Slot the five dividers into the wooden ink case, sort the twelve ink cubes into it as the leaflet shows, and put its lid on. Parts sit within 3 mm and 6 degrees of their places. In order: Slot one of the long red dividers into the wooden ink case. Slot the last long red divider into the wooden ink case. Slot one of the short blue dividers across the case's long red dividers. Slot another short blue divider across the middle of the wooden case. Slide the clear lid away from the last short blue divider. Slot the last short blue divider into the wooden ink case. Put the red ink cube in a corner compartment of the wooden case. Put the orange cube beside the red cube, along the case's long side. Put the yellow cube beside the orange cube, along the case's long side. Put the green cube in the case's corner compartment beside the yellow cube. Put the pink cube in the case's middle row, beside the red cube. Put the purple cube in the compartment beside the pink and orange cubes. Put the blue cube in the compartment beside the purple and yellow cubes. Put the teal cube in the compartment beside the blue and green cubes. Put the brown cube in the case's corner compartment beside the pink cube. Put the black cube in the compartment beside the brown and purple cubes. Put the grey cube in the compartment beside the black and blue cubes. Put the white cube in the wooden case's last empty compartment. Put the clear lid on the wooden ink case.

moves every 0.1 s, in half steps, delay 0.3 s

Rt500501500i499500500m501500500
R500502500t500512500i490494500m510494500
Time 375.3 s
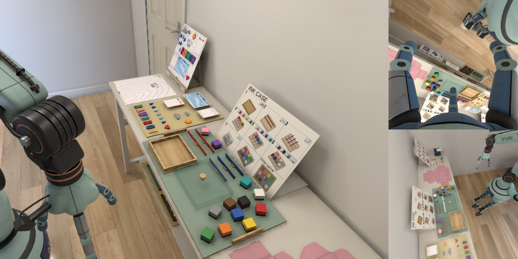C536 R451625341500600501451499587142t500418647i571541647m429541647e377529373

hold
R500502500t500511499i491495499m509495499
R500502500t500507499i491495499m509495499
Rt500506500i490495500m510495500
Rt500505500i490494500m510494500
Rt500506500i489494500m511494500
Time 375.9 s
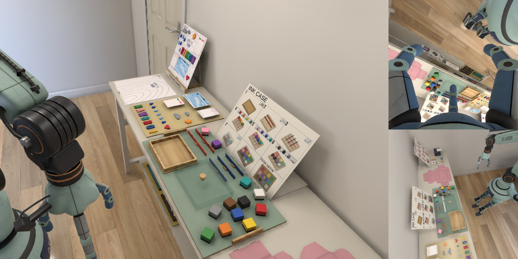C536 R451625341500600501451499587122t500431647i560534647m440534647e377529373

Rt500507500i490494500m510494500 B501500500
Rt500508500i490494500m510494500 B509503499
Rt500508500i490494500m510494500 B521507497
Rt500508500i490494500m510494500 B534511496
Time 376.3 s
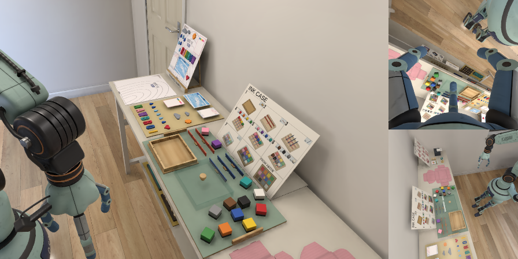C536 R451626341500600501451499587098t500439646i547528647m453528647e377529373

Rt500509500i490494500m510494500 B544515494
Rt500510500i490494500m510494500 B552517493
Rt500512500i490494500m510494500 B557518493
Rt500512500i489494500m511494500 B559519493
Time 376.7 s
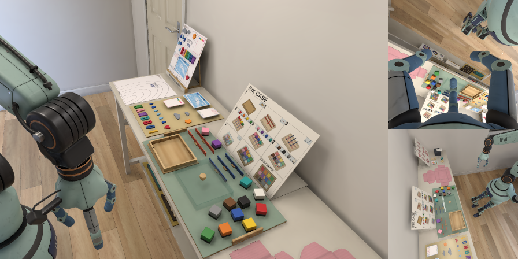C536 R458625348500600501452499587074t500448646i536521647m464521647e386529384

Rt500512500i489494500m511494500 B558519492
Rt500512500i489494500m511494500 B553518493
Rt500512500i495497500m505497500 B546515494
Rt500512500i495497500m504497500 B537512495
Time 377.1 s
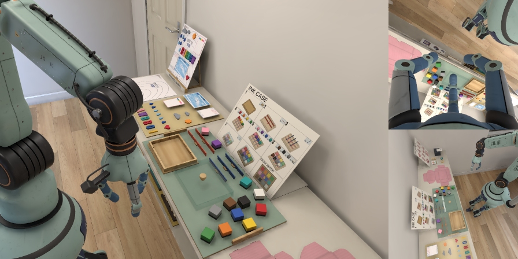C536 R475626366500600501454499589047t500462647i524514647m476514647e405529403

Rt500507500i498499499m502499499 B525508497
Rt500506497i488493495m512493495 B512504499
Rt500505500i499499500m501499500
Rt500507497i492495496m508495496
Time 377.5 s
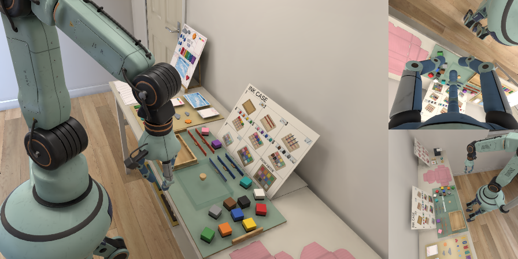C536 R488626378500600500455499589027t500475647i517510647m483510647e415529414

Rt500498501i505503502m496503502
Rt500499501
Rt500499502
Rm497501501
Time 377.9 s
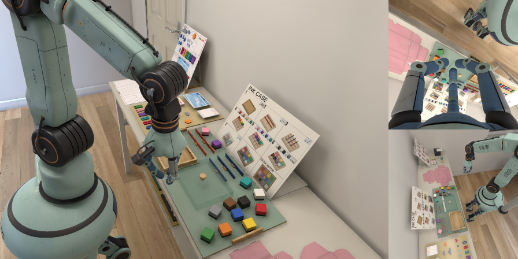C536 R489626379500600501455499589011t500484645i510506644m490506644e417529416

hold
hold
hold
R505510525500504500500
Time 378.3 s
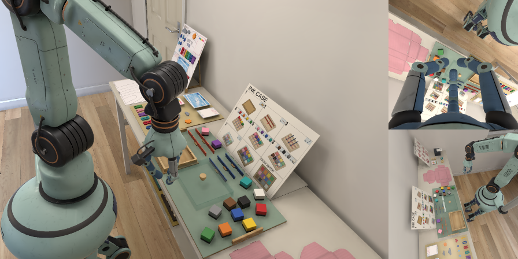C536 R489626380500600501455499589019t500482647i515509646m485509646e417529416

R508522555500508500500
R511534584500514500500
R516542607500522500500
R516548618500530500500
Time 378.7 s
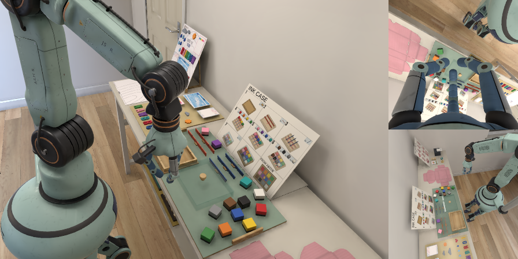C536 R490627383500600500457499590019t500483647i515509646m485508646e417529416

R518548619503536500500
R518546619503542500500
R518546619503546500500
R518548622501548498500
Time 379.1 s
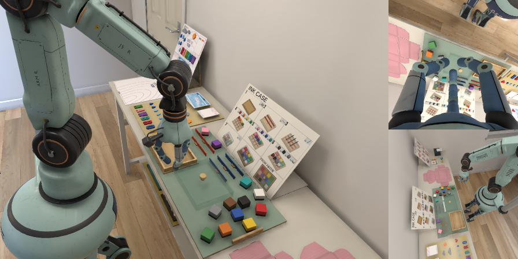C536 R494638410499600499478501597019t500483647i515509646m485508646e420529412

R518548622503548500500
R519548621502548501500
R519546621502548501500
R518548622503548500500
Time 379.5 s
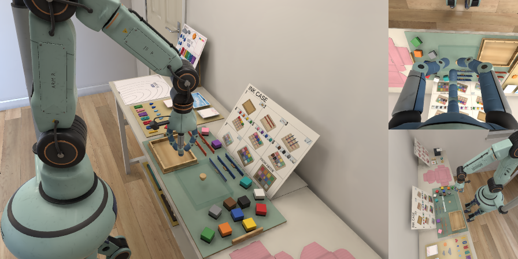C536 R497647432498600498508502600019t500483647i515509646m485508646e429530413

R517548621501548498500
R518548619500548500500
R519546621500548500500
R520548623501548498500
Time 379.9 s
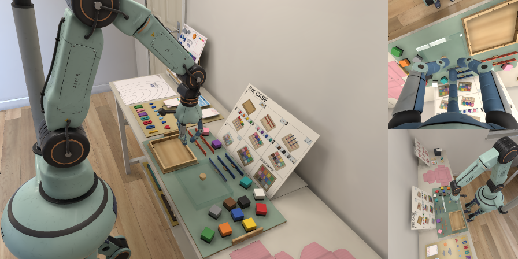C536 R501658462497600498546503589019t500483647i515509646m485508646e449537427

R518548622501546498500
R518550619500544500500
R519556615500540500500
R517570608503530500500
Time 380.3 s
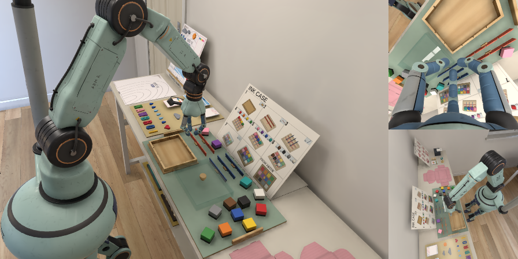C536 R504667484496600497571505570019t500483647i515509646m485508646e457544439

R516580594503522500500
R511576563501516498500
R506566532501510498500
R504538511
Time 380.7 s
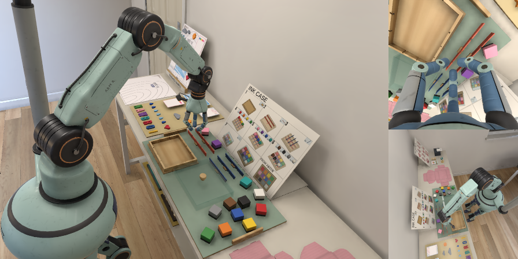C536 R508683510495600497587506548019t500483647i515509646m485508646e467564460

hold
hold
hold
R502512501
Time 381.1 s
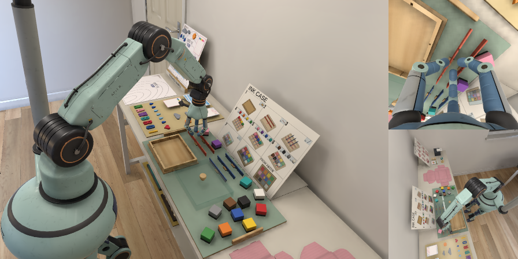C536 R509692514495600497589506544019t500483647i515509646m485508646e470572465

R500524503
R499528502502500501500
R500528500
R500524500
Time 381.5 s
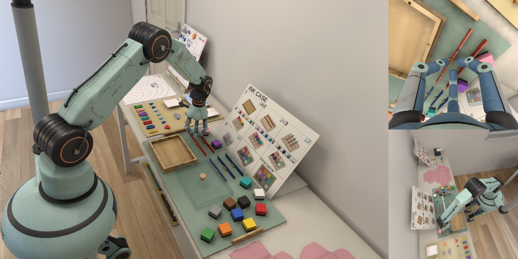C536 R509694515495600498589505544019t500483647i515509646m485508646e470572465

R500518500t500505500i496498500m504498500
R500512500
R500508500t500505500i496498500m504498500
Rt500505500i496497500m504498500
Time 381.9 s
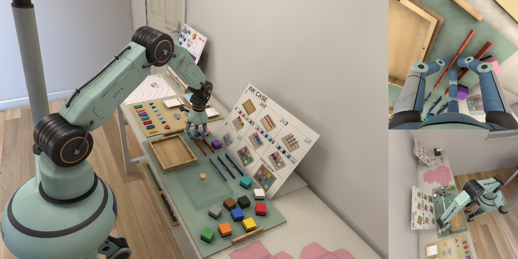C536 R509700515495600498589505544018t500484647i515509646m485508646e472576467

Rt500505500i496497500m504498500
Rt500505500i496497500m504498500
Rt500499500i495497500m500499500
Rt500499499i495496499m499500499
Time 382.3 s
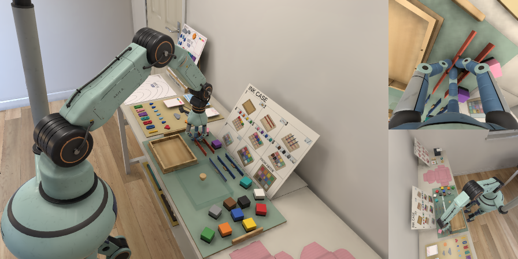C536 R509701515495600498589505544007t500489647i510506647m490506647e472577467

R500500500t500502499i496497499m501498499
R500490500t500509496i493496495m508495496
R495478496t500514494i489493492m514492493
R476458482498500499500t500516491i485490488m517490489
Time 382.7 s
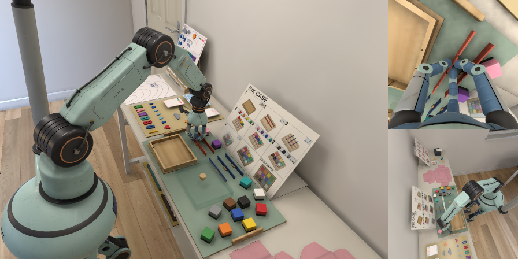C536 R509701515495600498589505544005t500488647i507505647m490506646e472577467

R454448465t500515492m515490490
R425460446496500499500
R410486432494500498500i487489490
R422506443494500498500
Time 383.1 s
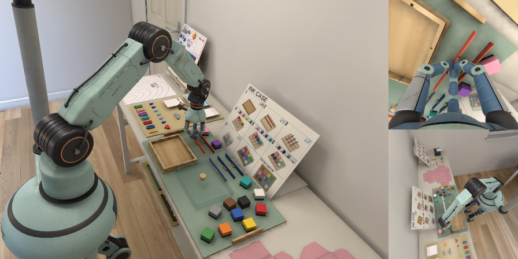C536 R505694512496600498590505544000t500491647i505505646m494505646e470572465

R448518462
R475516480
hold
R500500500499500502500
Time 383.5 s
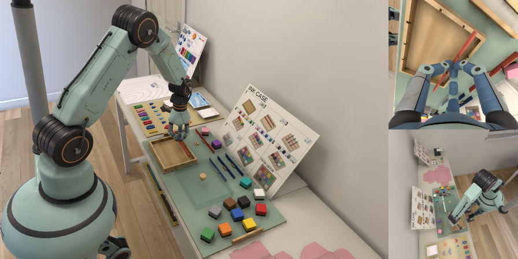C536 R488692499498600495590504544000t500491647i505505646m494505646e461559460

hold
hold
hold
R499502502494500500500i488489491
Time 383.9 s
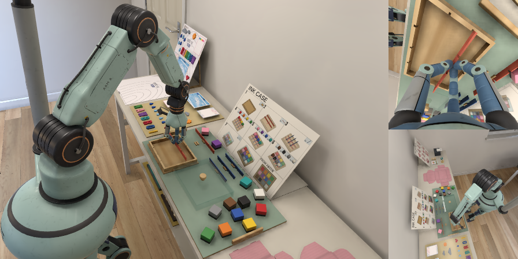C536 R487693498497600494590505544000t500491647i505505646m494505646e461559460

R499502502489500498500
R497504500i486490490
hold
R498504499
R500504500
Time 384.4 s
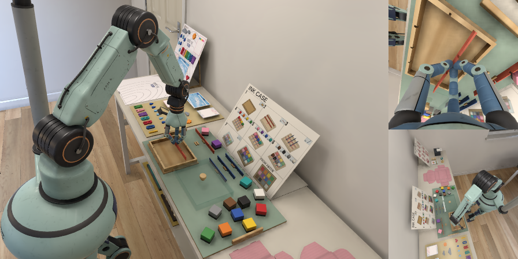C536 R487693499498599489590507544000t500491647i506505646m494505646e460560462

R502504501
R504504501
R504504501
hold
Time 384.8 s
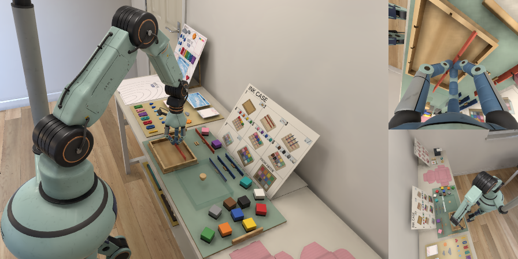C536 R486694498498599489590507544000t500491647i505505646m494505646e461560462

R502504501502500501500
R500506500
R498506499502500501500
R496504499
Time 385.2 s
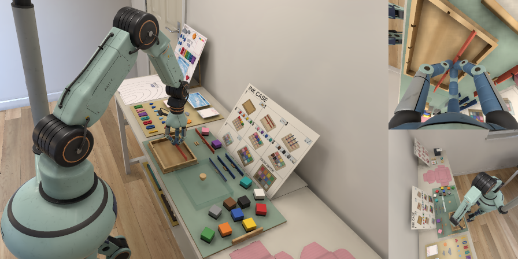C536 R487695499498599489590507544000t500491647i505505646m494505646e461561462

R496502499
R496504499
R498506499503500500500
R501510498504500501500
